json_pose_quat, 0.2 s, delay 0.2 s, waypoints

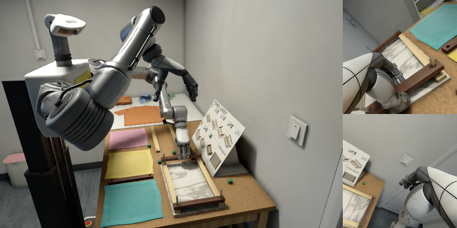R 499 -260 515, 0 0 -100, 100 0 0, 104, tips 9 -10 133, 25 112 135, 7 113 135, -11 113 131. L 542 67 69, -1 0 -100, -13 99 0, 20, tips 16 -33 134, 25 -69 135, 6 -69 135, -12 -69 131. Base. Camera 465 -1010 771, 3 92 -39, 100 -4 -2
{"right": {"position": [0.499, -0.260, 0.515], "rotation": [0.001, -0.707, -0.707, 0.000], "gripper": 0.104, "thumb": [0.009, -0.010, 0.133], "index": [0.025, 0.112, 0.135], "middle": [0.007, 0.113, 0.135], "ring": [-0.011, 0.113, 0.131]}, "left": {"position": [0.542, 0.067, 0.069], "rotation": [0.005, 0.063, -0.998, 0.000], "gripper": 0.020, "thumb": [0.016, -0.033, 0.134], "index": [0.025, -0.069, 0.135], "middle": [0.006, -0.069, 0.135], "ring": [-0.012, -0.069, 0.131]}, "base": [0.000, 0.000, 0.000]}

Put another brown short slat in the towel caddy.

{"right": {"position": [0.499, -0.259, 0.515]}, "left": {"position": [0.542, 0.068, 0.052], "rotation": [0.001, 0.063, -0.998, 0.002], "gripper": 0.004, "thumb": [0.015, -0.047, 0.130], "index": [0.024, -0.061, 0.133], "middle": [0.006, -0.065, 0.134], "ring": [-0.011, -0.067, 0.130]}}
